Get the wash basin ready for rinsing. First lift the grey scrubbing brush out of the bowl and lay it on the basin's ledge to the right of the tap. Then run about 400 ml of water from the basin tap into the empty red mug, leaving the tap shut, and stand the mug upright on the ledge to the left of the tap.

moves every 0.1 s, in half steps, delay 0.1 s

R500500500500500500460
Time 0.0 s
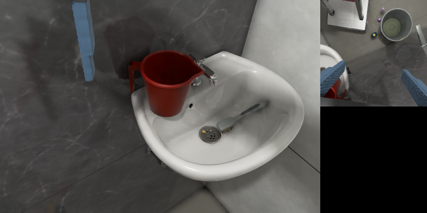C547 R459571332500600500400500495128e540501263

R508502503500502500460
R516508508502506501460
R534516517504510501500
R553526525504516499500
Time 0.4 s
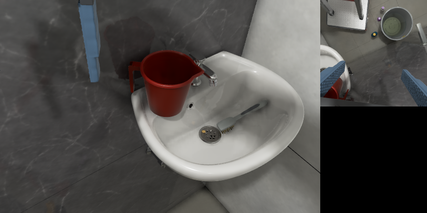C547 R462573333499600501400499498120e541501263

R571534534506522500460
R581540540506526500460
R588540544508528501469
R588542544508528501500
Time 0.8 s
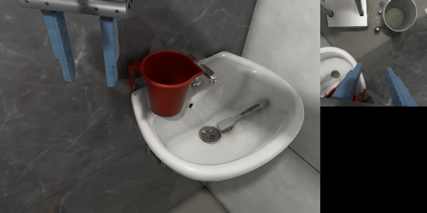C547 R478581342499600505401498515045e548499260

R591542543509528499500
R590544545509528499500
R589542542509528499500
R591542543509528499500
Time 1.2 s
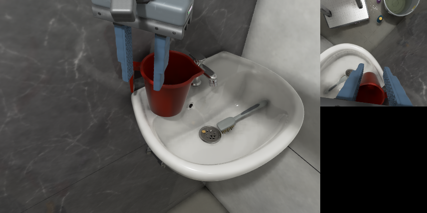C547 R497590352500599511407496535045e554498257

R590544545509528499500
R590544545508528501500
R586544544508528501500
R585546547509528499500
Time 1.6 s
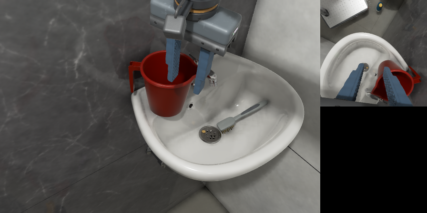C547 R517600362502599517416493554045e556498257

R582550550509528499500
R581552552509528499500
R579554552509528499500
R577556553509528499500
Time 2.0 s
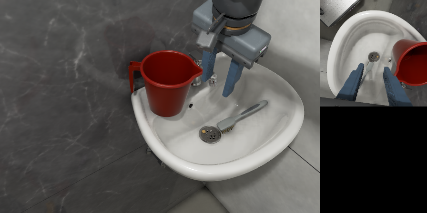C547 R535611373506598521430489570045e557499263

R572558553507526498500
R567562556507524498500
R560568558508522501500
R552574557506520500500
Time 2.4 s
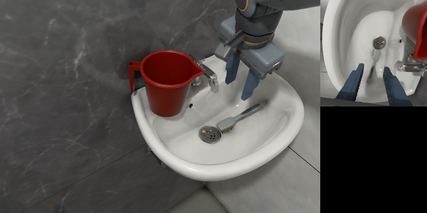C547 R550624385510596524445485582045e557502275

R544580556505518498500
R538586554505514498500
R531582545504510499500
R521574535504506499500
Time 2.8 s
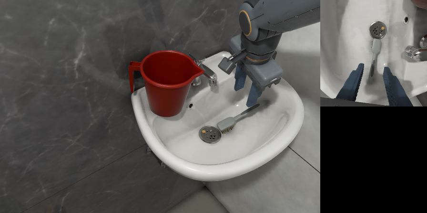C547 R560642397513596526455482588045e558508292

R513560524
R507542515502502501500
R504522508
hold
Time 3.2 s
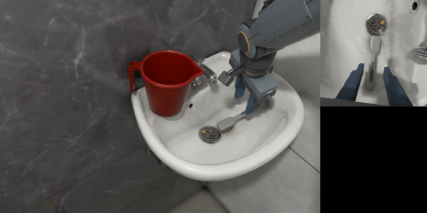C547 R563654401514595527458481589045e558515303

hold
R499500502
R501510503
R504522506
R510540512500498500500
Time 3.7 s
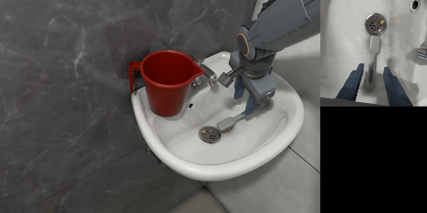C547 R563655402514595527458481589045e559516304

R514554515502498501500
R514554515
R510546514
R507532511
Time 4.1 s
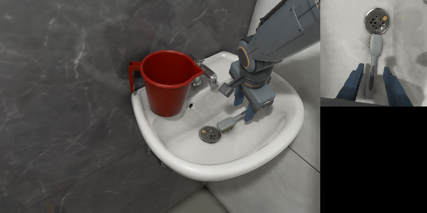C547 R565665405513595528457480588045e560521311

R502518505
hold
R500502500
hold
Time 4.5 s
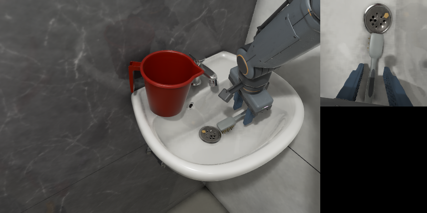C547 R566670406513595528457480588045e560524315

R500500500500500500460
R500500500500500500460
R500500500500500500460
hold
R500500500500500500464
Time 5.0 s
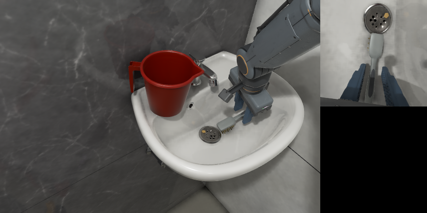C547 R566670406513595528457480588026e560524315

hold
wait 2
R500496500
R500490500
R500480500
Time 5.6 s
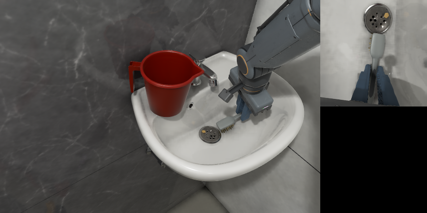C547 R566670406513595528457480588015e560524315

R500470500
R501468498
R500476500
R500486500
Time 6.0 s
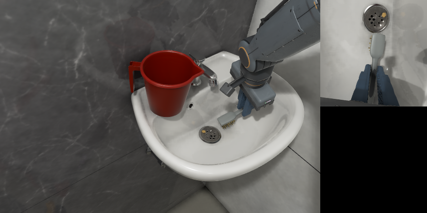C547 R566664406513595528457480588015e560521312

hold
hold
R500500500
hold
R499492502499500504500
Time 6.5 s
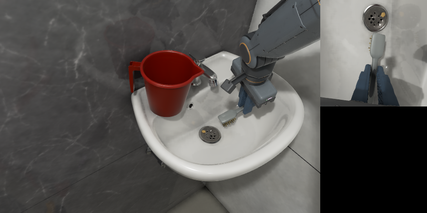C547 R566663406513595528457480588015e560520311

R501480504497498509500
R501458509492498516500
R499436515489498524500
R493420519487496529500
